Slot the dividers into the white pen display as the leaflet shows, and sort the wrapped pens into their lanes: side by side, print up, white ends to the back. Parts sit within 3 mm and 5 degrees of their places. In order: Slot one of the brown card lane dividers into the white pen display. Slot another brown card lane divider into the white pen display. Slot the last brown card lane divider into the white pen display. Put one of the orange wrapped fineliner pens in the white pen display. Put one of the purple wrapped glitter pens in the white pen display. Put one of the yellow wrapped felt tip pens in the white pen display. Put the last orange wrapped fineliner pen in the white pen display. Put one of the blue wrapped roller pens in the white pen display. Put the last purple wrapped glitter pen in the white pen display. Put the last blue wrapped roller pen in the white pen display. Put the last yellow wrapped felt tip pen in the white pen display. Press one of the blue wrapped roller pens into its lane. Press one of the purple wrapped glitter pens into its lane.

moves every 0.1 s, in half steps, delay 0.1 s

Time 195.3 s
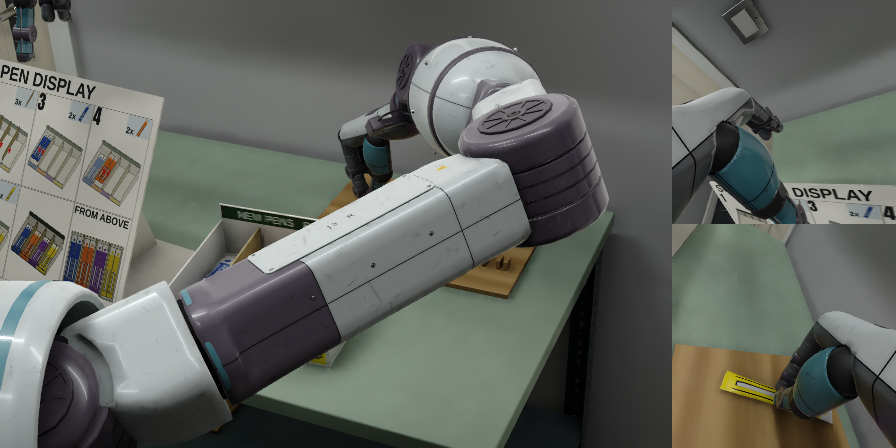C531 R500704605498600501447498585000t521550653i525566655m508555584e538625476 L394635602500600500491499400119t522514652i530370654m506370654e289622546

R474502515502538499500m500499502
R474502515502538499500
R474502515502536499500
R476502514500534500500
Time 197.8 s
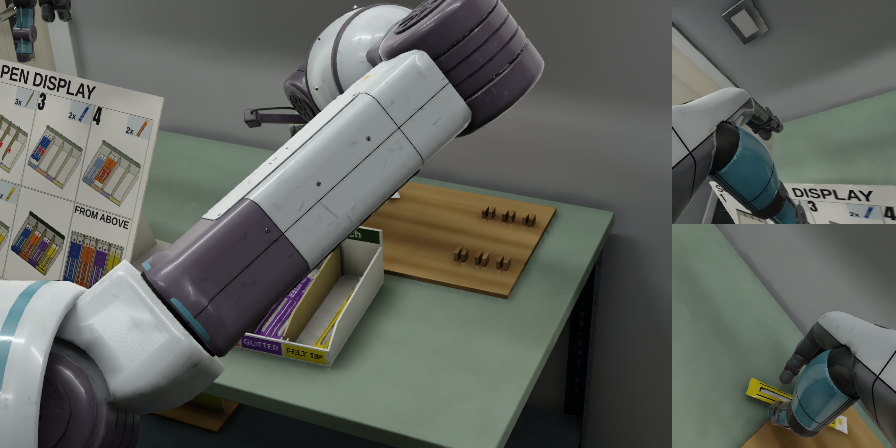C531 R478703610500600502489498599014t522534653i523582655m508554593e523602487 L394635602500600500491500400119t522514652i530370654m506370654e289622546

R477502494500490500500
R488502496
R494500499498498501500
hold
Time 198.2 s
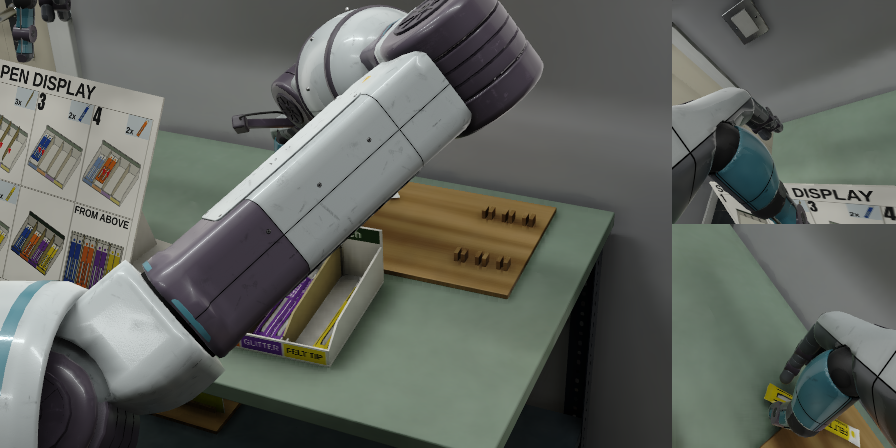C531 R474703609500600503483498599014t522534653i523582655m508554593e523603487 L394635602500600500491500400119t522514652i530370654m506370654e289622546

R500500500
R500502500
R502508499
R502516499
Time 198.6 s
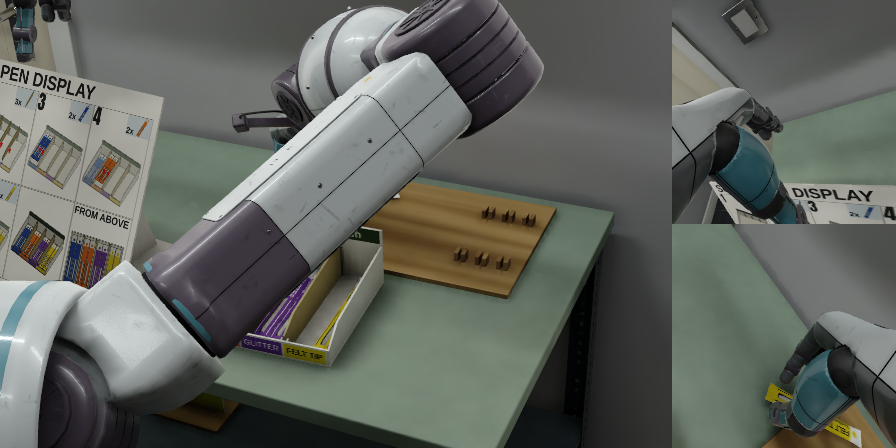C531 R474703609500600502483498599014t522534653i523582655m508554593e523603487 L394635602500600500491500400119t522514652i530370654m506370654e289622546

R502520499
R500518500501500502500
hold
hold
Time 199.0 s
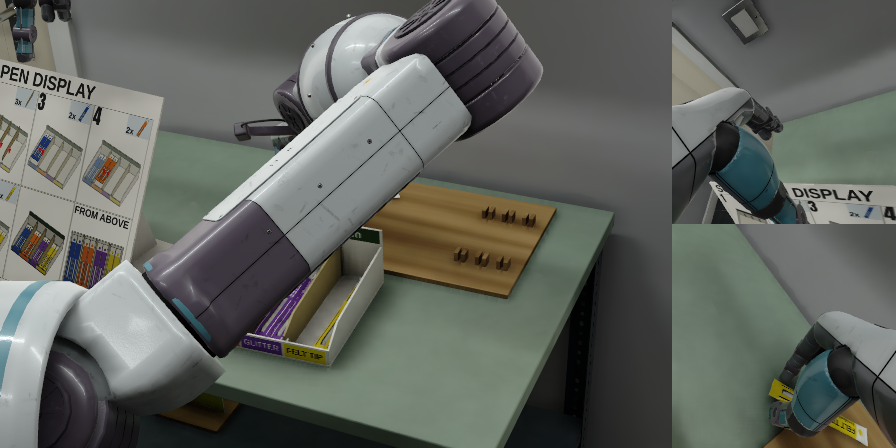C531 R474707609500600502483498599014t522534653i523582655m508554593e523604488 L394635602500600500491500400119t522514652i530370654m506370654e289622546

hold
Rt500503500i500497500
Rt500505500i500496500
Ri500496500
Rt500504500i501496500
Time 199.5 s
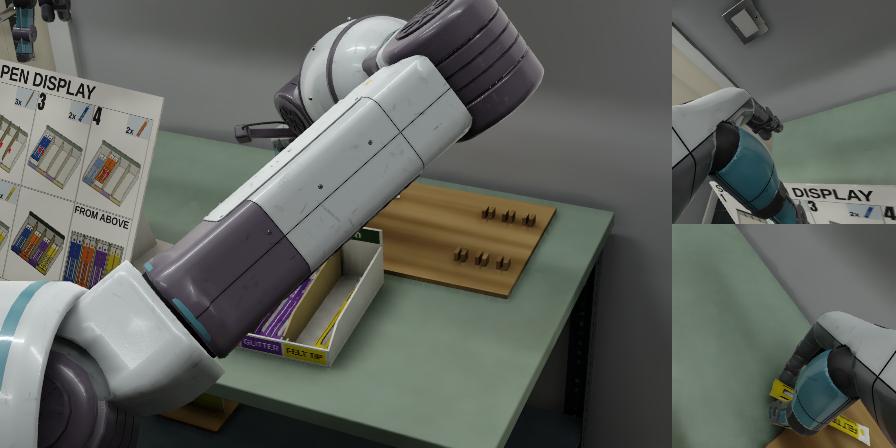C531 R474707609499600502483498599010t522537653i523579655m508554593e524604488 L394635602500600500491500400119t522514652i530370654m506370654e289622546

Rt500499500i500499500
Rt500504499i501495499m500500499
Rt500509497i501490497m500499496
Rt501513496i502487496
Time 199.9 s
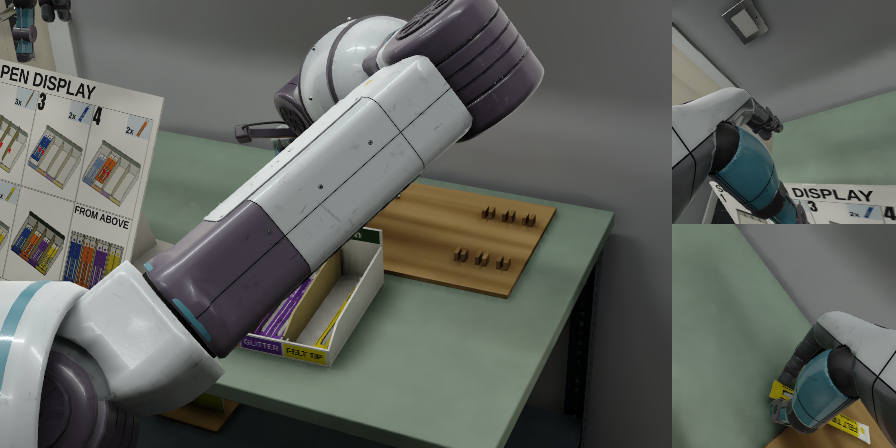C531 R474707609499600502483498599008t522537653i524578655m508554593e524604488 L394635602500600500491500400119t522514652i530370654m506370654e289622546

Rm500500496
Rt502513497i502488496m500500496
Rm500500496
Rm500500496
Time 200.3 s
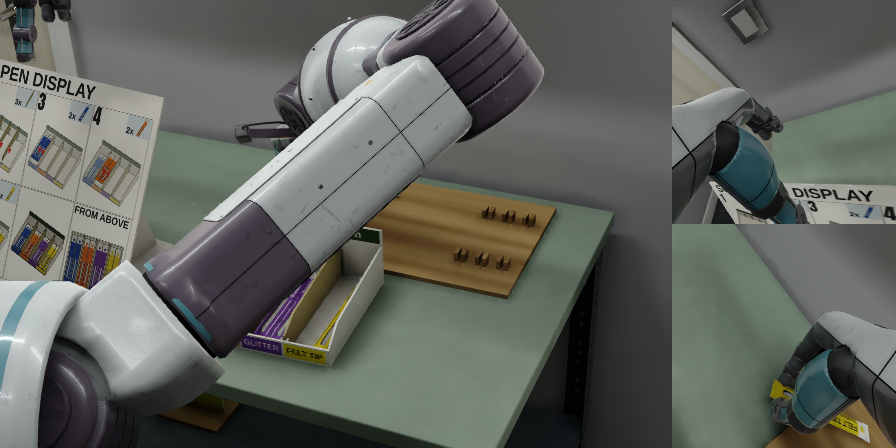C531 R474707609499600502483498599006t521539652i524576654m509554587e524604488 L394635602500600500491500400119t522514652i530370654m506370654e289622546

Rm500500496
R500488500
R500464500m500500496
R500436500
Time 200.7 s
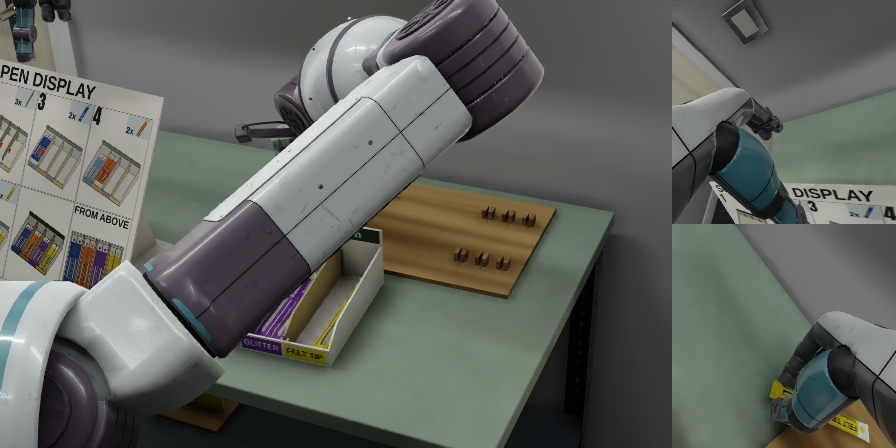C531 R474706609499600502483498599006t522539653i524576654m509554583e524604487 L394635602500600500491499400119t522514652i530370654m506370654e289622546

R498414501
R499406498m500501498
R499402496500498500500
R502408482498492501500
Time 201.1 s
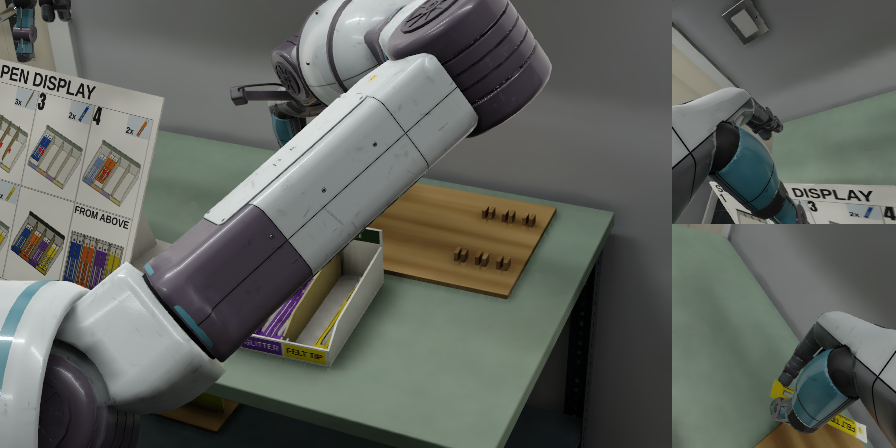C531 R474689608499600503483497598006t522539653i524577654m509554580e525599481 L394635602500600500491500400119t522514652i530370654m506370654e289622546

R503414459498486504500
R507434432496476508500
R508458409495468511500
R511482396493464515500
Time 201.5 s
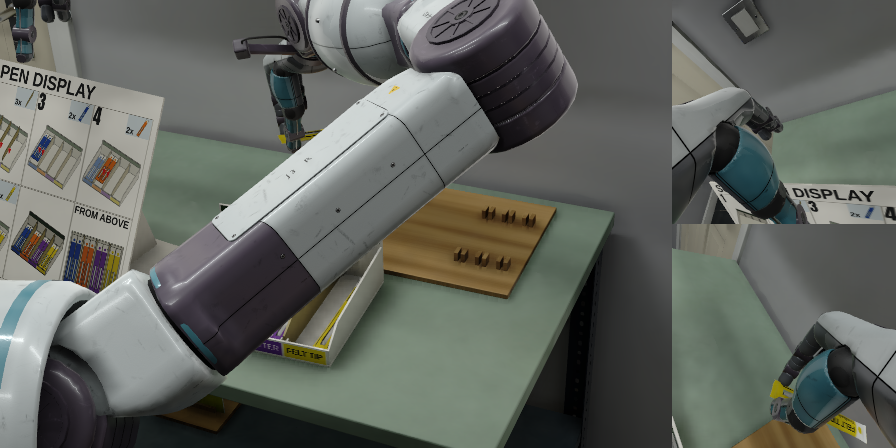C531 R475674601497600502474498596007t522539653i524577654m509555579e531601472 L394635602500600499491499400119t522514652i530370654m506370654e289622546

R510494391493462515500
R511502388490460514500
R507504386489458512500
R507502386486458512500
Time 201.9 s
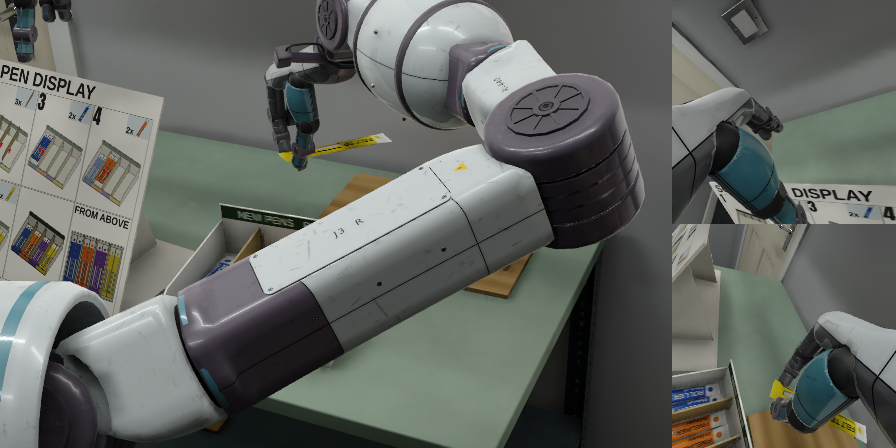C531 R477671576488599495446498584007t522539653i524577654m509555579e545620452 L394635602500600500491500400119t522514652i530370654m506370654e289622546

R508500388486458512500
R508500388486460512500
R508502388485460510500
R507502391484460509500
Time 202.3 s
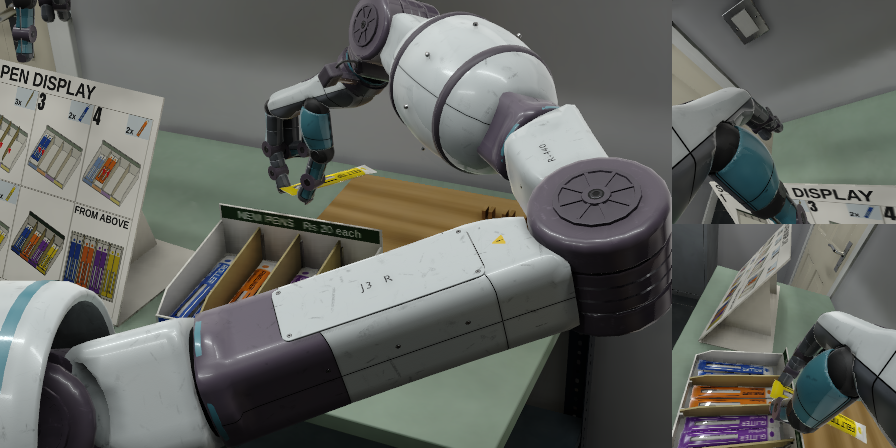C531 R478671552484597485425498566007t522539653i524577654m509555579e550632440 L394635602500600500491500400119t522514652i530370654m506370654e289622546

R506502399485462506500
R505502416486468505500
R501502438488476504500
R502502464492486503500
